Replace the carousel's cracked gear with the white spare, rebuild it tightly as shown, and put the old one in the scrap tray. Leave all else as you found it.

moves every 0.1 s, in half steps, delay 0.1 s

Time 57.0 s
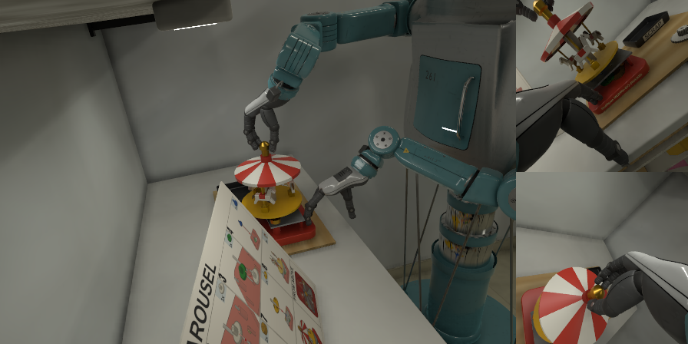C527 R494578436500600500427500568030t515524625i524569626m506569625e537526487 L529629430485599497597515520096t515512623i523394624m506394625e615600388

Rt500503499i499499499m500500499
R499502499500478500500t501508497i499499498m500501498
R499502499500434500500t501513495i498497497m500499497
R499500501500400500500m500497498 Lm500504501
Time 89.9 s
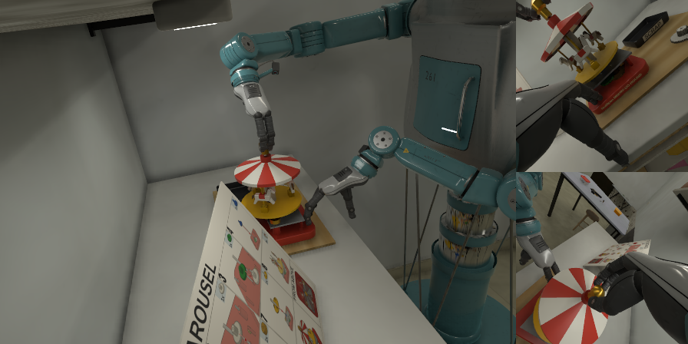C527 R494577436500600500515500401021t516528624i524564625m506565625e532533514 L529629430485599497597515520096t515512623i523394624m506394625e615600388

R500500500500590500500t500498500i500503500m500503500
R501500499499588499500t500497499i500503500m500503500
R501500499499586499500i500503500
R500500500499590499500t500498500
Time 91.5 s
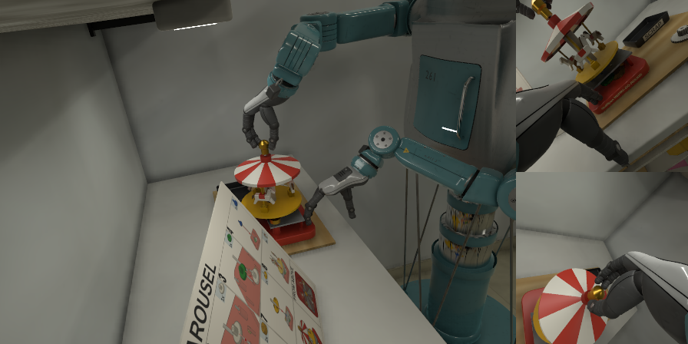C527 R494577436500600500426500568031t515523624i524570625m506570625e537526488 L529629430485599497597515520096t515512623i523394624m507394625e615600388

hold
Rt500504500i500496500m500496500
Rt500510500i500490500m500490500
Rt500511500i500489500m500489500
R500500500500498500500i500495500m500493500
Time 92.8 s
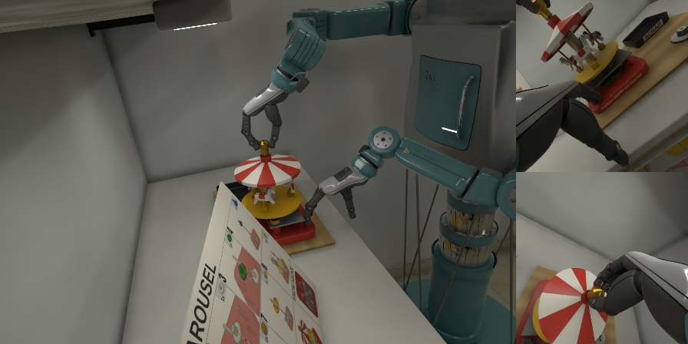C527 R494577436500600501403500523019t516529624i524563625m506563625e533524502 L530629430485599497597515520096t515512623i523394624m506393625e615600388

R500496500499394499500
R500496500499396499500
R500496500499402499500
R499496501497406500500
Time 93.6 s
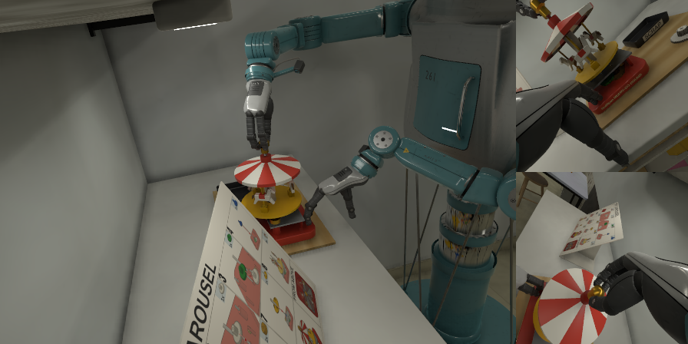C527 R494576436500600501471501404018t516530624i524563625m505563625e533529523 L529629430485599497597515520096t515512623i523394624m506394625e615600388

R500500500499414499500
R500498500497446500500
R500498500
Lm500503501
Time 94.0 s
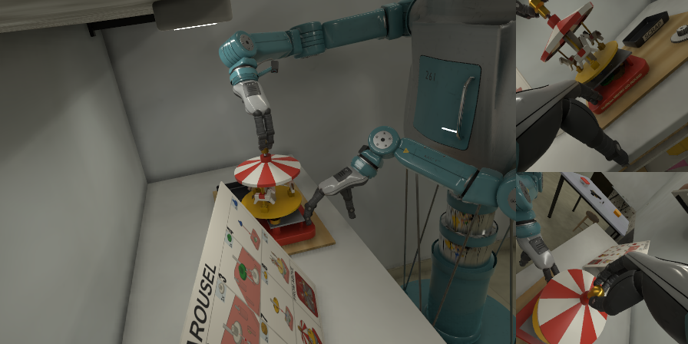C527 R494576436500600499520499402018t515530624i524563625m505563625e532533512 L529629430485599497597515520096t515512623i523394624m507394625e615600388

hold
Rt499514496
Lm500504502
R500496500 Lt500497501i500506501m500506501
R500482500e497482500 Lt500492501i500512501m500511500
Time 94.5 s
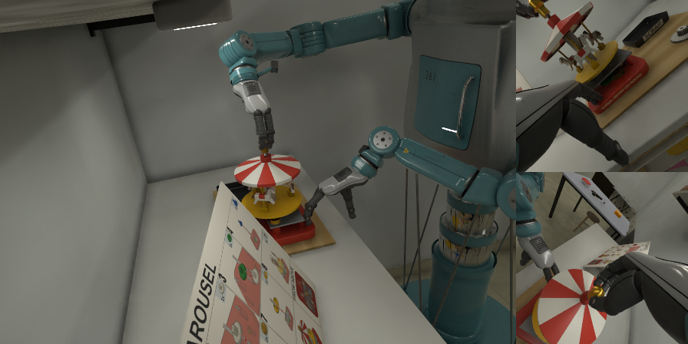C527 R494576436500600499519499402018t515530624i524563625m505563625e532533512 L529629430485599497597515520096t515512623i523394624m506394625e615600388

R500470503500502500500t500512496i499494498m501494497 L503502500t500489501i501514501m500512500
R500466514500514500500 L507492501t500488500i501512500m500513500
R502470527501524499500 L511478500t500489500i500511500m500513501
R503480534501532499500t500512497m500494498 L513462498500500497500t500490500i500504500m500512500
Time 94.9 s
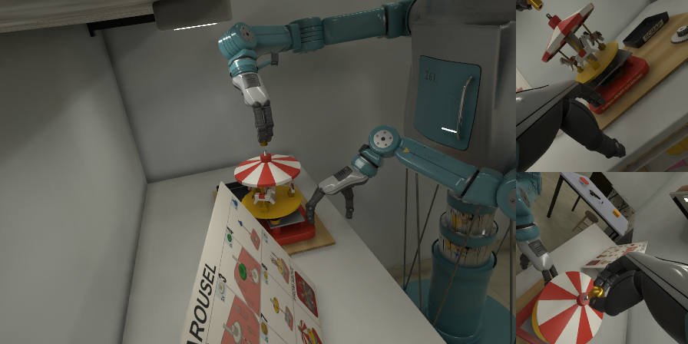C527 R494571437500600500516500401019t514529624i524563625m506563625e532530515 L530628430486599497597515520079t515501624i524409626m506404625e615600388

R503490534500534500500i499495499 L514448489501502496500i500503500m500505500e487494487
R505494532500532500500t501511497 L512436470501506490500t500499500i500501500m500501500e467486459
R503496528500526500500 L512430453501508484500t500496500i500503500m500501500e458480451
R502498516500516500500 L512430448501508484500t500499500i500501500m500502500e463482461
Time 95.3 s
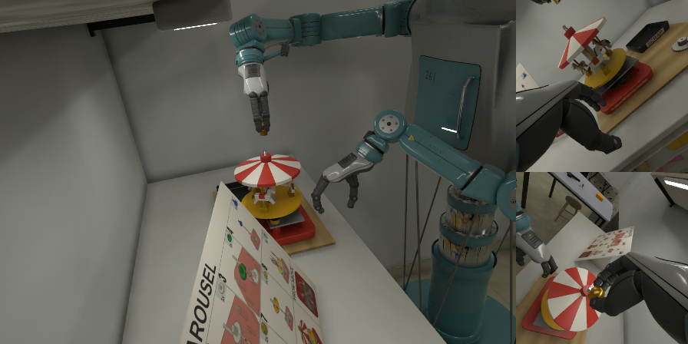C527 R495568443500600500495500400019t513529624i524563625m507564625e533527527 L533620428488599498597512519063t515492624i524414625m506414625e612599385

L512436453503508486500t500496500i500502500e471484472
L508454466501506487500t500501500i500499500
L503470477500504492500t500501500
L501486490i500499500
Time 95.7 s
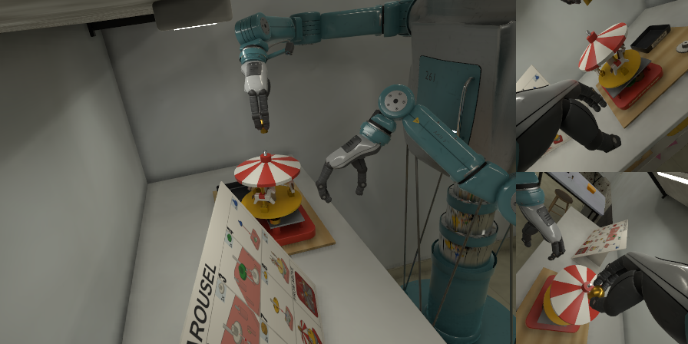C527 R495567446500600500485500401019t514529624i524563626m507564625e534527530 L536605417499600500599501512059t515490624i524416625m506415625e606595378

L501494496
hold
R500500500t502511497
hold
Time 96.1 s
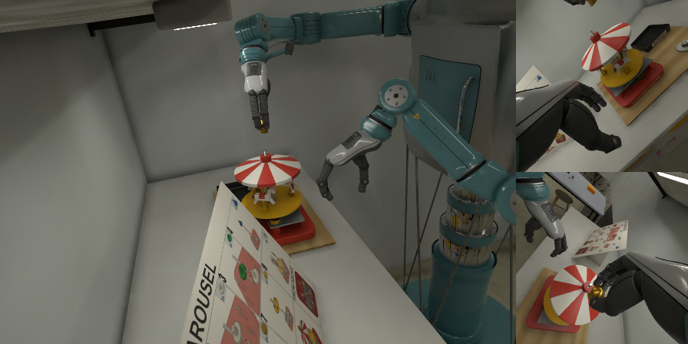C527 R495567446500600500485500401019t514529624i524563626m507564625e534527530 L536603416501600500599499512061t515491624i524415625m506415625e604595377

R499500501 L499502501
L499500504 B500503498
R499500504 L499500507 B499505497
R496500504500498500500 L500500506500498500500 B499507496
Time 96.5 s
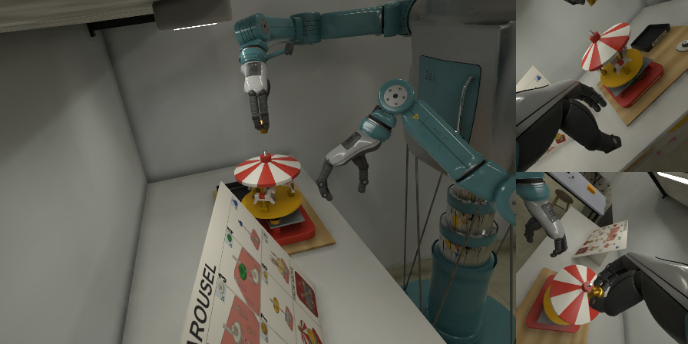C527 R495567446500600500485500401019t514529624i524563626m507563625e534527530 L536603416501600500599499512061t515491624i524415625m506415625e604595377

R497498506 L499500507 B499508495
R496500507500496500500 L497500511500498500500 B499510493
R494500509 L497500511500496500500 B499511493
R493500507500496500500 L499500513 B499513492
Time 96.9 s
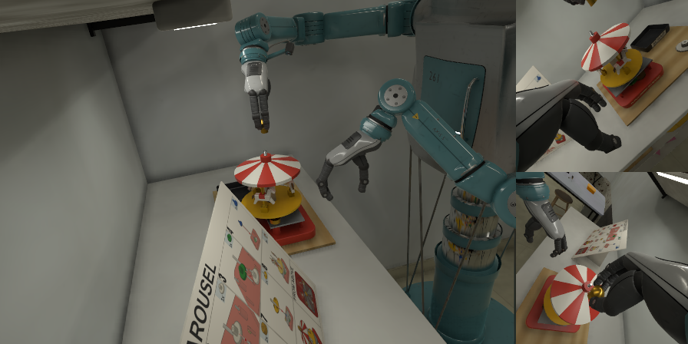C527 R495567446500600500485500401019t514529624i524563626m507563625e537527529 L536603416501600500599499511061t515491624i524415625m506415625e603595376

R493498507 L497500514500496500500 B499514492
R494500509500496500500 L496500516500496500500 B499515491
R493500510 L496500516500496500500 B499515491
R492500511500496500500 L497500517500496500500 B499515490
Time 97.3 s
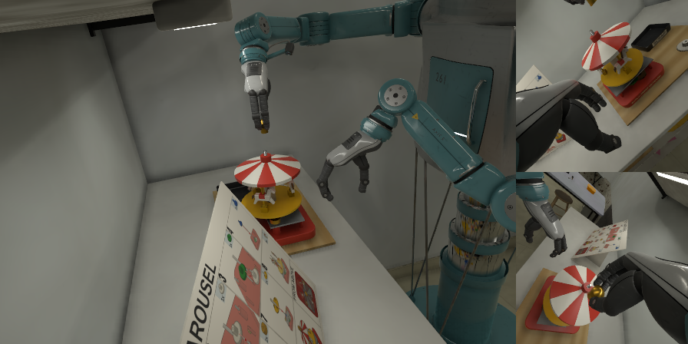C527 R495567446500600500485500401019t514529624i524563626m507563625e540528525 L536603416501600499599499512061t515491624i524415625m506415625e601595374

R492500511500496500500t503511497m499494497 L496500516500496500500 B499516490
R492500511500496500500 L495500517501496501500 B499516490
R493500510501496499500 L496500516500496500500 B499516491
R493498510501496499500 L497500517500496500500 B498515491
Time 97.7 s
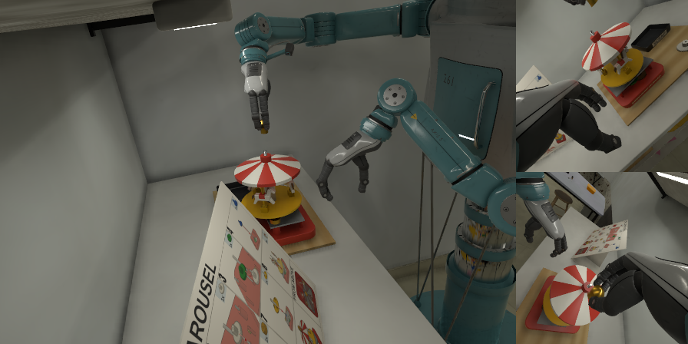C527 R495568446500600500485500401019t516529624i524563626m506563625e544528522 L536603416500600500599500512061t515491624i524415625m506415625e599595372

R493498510500496500500 L497500517 B498514491
R494500511t500511497m500495498 L497500514500498500500 B499513491
R493500510500498500500 L496500513500496500500 B499512492
R493500507500496500500 L497500511 B499511493
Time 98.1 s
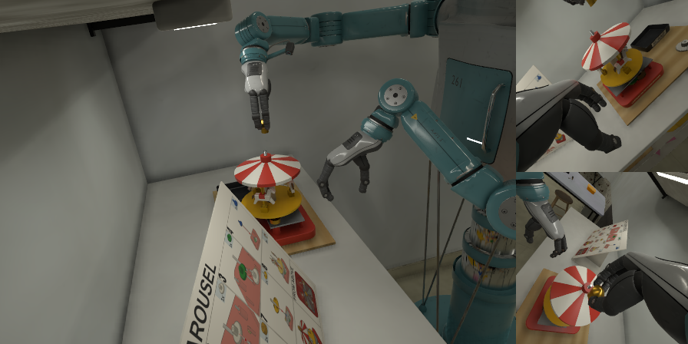C527 R495567445500600500485500401019t516529624i524563626m506563625e548528518 L536603416500600500599500511061t515491624i524415625m506415625e598594370

R497498506 L499500510500498500500 B499510495
R497500506 L499500507500498500500 B500508495
R496500504 L499500507 B500506496
R496500504500498500500 B500504497
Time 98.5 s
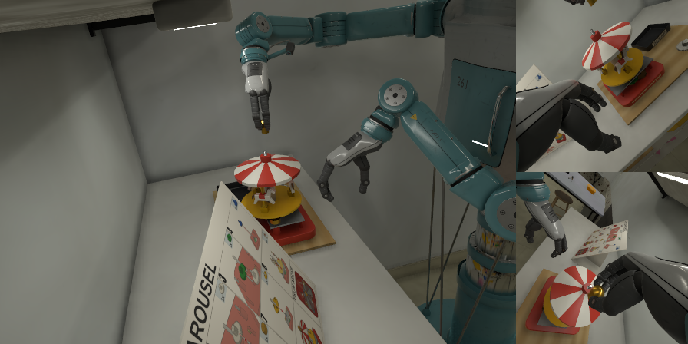C527 R495567445500600500485500401019t516529624i524563626m506563625e550529515 L536603415501600500599499511061t515491624i524415625m506415625e597594369

L500500503 B500503499
Rt499511497
hold
L499500501
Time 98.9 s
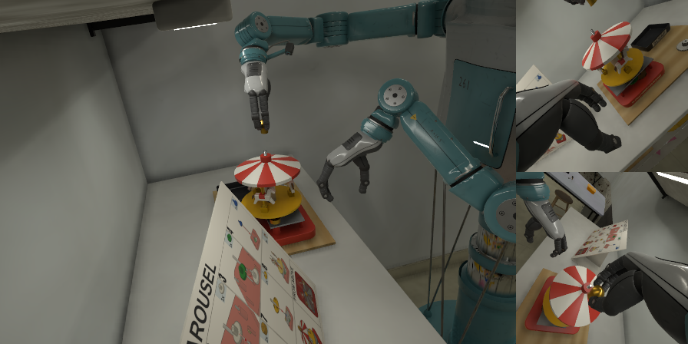C527 R495567445500600500485500401019t516529624i524563626m506563625e550529514 L536603415501600500599499511061t515491624i524415625m506415625e597594368

hold
hold
hold
hold
Re500526494
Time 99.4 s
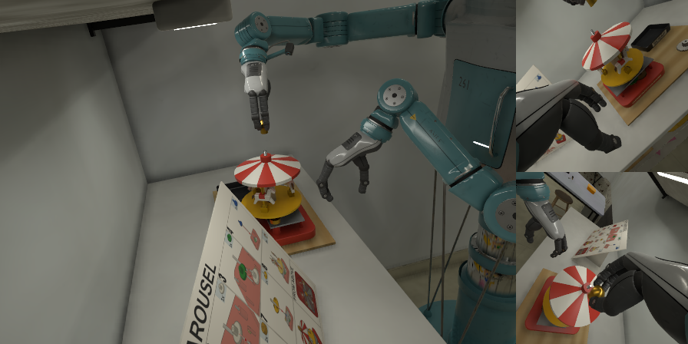C527 R495567445500600500485500401019t515529624i524563626m506563625e550529514 L536603415501600500599499511061t515491624i524415625m506415625e596594369

Re500544489
Re498546484
Re498542482
Re500542477
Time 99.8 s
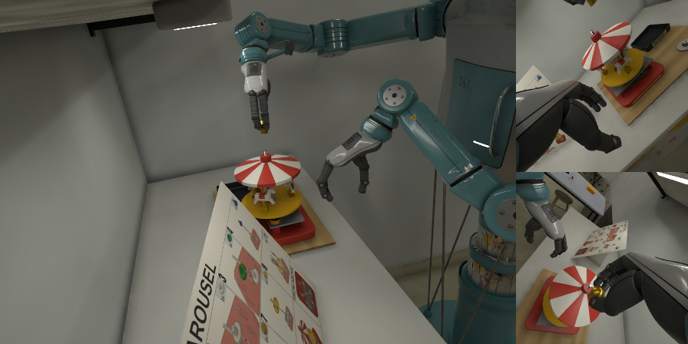C527 R495567445500600500485500401019t515529624i524563626m506563625e550535512 L536603415501600500599499511061t515491624i524415625m506415625e597594368

Re500540475
Re501538473
Re502538469
Re501536465
